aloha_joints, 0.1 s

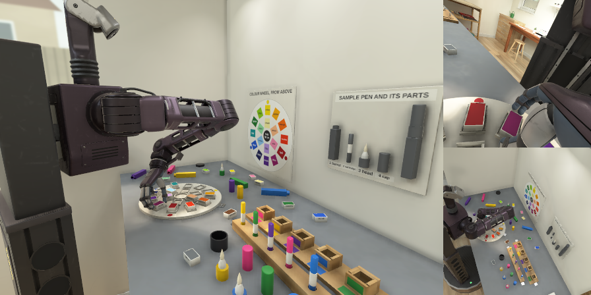R joints 90 13 -123 127 114 -72 -78, 195 -76 30, 1 -34 -94, -99 -10 3, 43, tips 13 11 105, 20 67 105, 6 68 105, -8 35 49, -18 33 44. Torso joints 619. Base. Camera -186 -688 349, 74 64 -19, 65 -76 -1
[1.569, 0.222, -2.149, 2.213, 1.998, -1.254, -1.369, 0.54, 0.013, 0.011, 0.105, 0.020, 0.067, 0.105, 0.006, 0.068, 0.105, -0.008, 0.035, 0.049, -0.018, 0.033, 0.044, 0.619, 0.000, 0.000, 0.000]

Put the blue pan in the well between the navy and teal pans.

[1.577, 0.228, -2.142, 2.221, 2.006, -1.259, -1.369, 0.49, 0.013, 0.016, 0.105, 0.020, 0.065, 0.105, 0.006, 0.066, 0.105, -0.008, 0.034, 0.055, -0.018, 0.032, 0.050, 0.619, 0.000, 0.000, 0.000]
